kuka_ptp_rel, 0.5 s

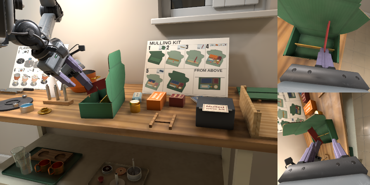R joints -2 31 -105 119 70 -39 -104, 131 4 188, 54 40 -74, -48 -57 -66, 56. L joints 7 47 -105 114 54 -37 -153, 186 117 117, 57 -29 -77, -46 -89 0, 3. Torso joints 781. Base. Camera 137 -738 336, 28 91 -30, 95 -31 -6

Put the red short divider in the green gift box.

L: PTP_REL {A1 0.33, A2 -0.76, A3 0.63, A4 -2.72, A5 -2.96, A6 -0.45, A7 3.07}
L: GRIP(3.9)
